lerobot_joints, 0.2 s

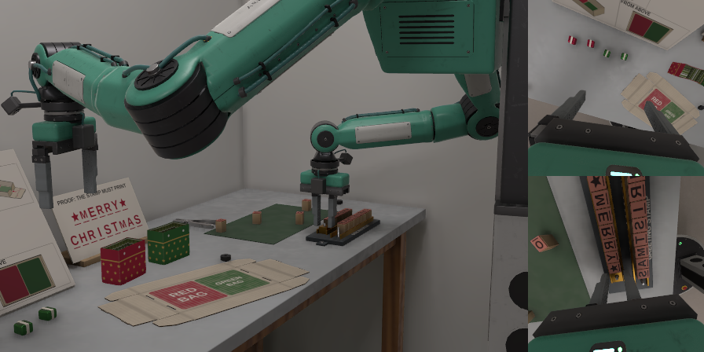R joints -16 35 -9 108 30 -84 117, 355 -381 39, 0 0 -100, -99 16 0, 27. L joints 41 42 -46 94 56 -98 36, 594 302 233, 0 0 -100, 0 -100 0, 110. Torso joints 828. Base. Camera -117 1284 486, 35 -92 -19, -94 -35 -1
{"right_j1.pos": -16.1, "right_j2.pos": 35.3, "right_j3.pos": -8.7, "right_j4.pos": 107.9, "right_j5.pos": 30.2, "right_j6.pos": -84.0, "right_j7.pos": 116.8, "right_grip.pos": 25, "left_j1.pos": 41.2, "left_j2.pos": 41.8, "left_j3.pos": -45.7, "left_j4.pos": 94.2, "left_j5.pos": 56.1, "left_j6.pos": -98.1, "left_j7.pos": 36.0, "left_grip.pos": 100, "t1.pos": 828.2, "forward.pos": 0.0, "left.pos": 0.0, "turn_left.pos": 0.0}

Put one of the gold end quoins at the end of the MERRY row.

{"right_j1.pos": -15.4, "right_j2.pos": 37.2, "right_j3.pos": -8.5, "right_j4.pos": 111.9, "right_j5.pos": 32.3, "right_j6.pos": -87.8, "right_j7.pos": 116.5, "right_grip.pos": 25, "left_j1.pos": 41.2, "left_j2.pos": 41.8, "left_j3.pos": -45.8, "left_j4.pos": 94.2, "left_j5.pos": 56.1, "left_j6.pos": -98.1, "left_j7.pos": 36.0, "left_grip.pos": 100, "t1.pos": 828.8, "forward.pos": 0.0, "left.pos": 0.0, "turn_left.pos": 0.0}
